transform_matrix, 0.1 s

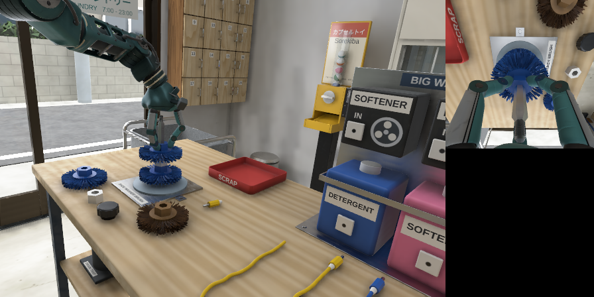R 597 172 127, 0 0 -100, -87 49 0, 28, tips 0 -22 152, 19 11 152, -20 11 152. Base. Camera 182 -497 366, 66 69 -30, 73 -68 7
matrix: -0.487 -0.873 0.001 0.597 -0.873 0.487 -0.004 0.172 0.003 -0.003 -1.000 0.127; gripper: 0.028; thumb: 0.000 -0.022 0.152; index: 0.019 0.011 0.152; middle: -0.020 0.011 0.152
base: 0.000 0.000 0.000

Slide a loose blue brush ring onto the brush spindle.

matrix: -0.479 -0.878 0.001 0.597 -0.878 0.479 -0.004 0.172 0.003 -0.003 -1.000 0.127; gripper: 0.015; thumb: 0.000 -0.023 0.152; index: 0.020 0.011 0.152; middle: -0.021 0.011 0.152
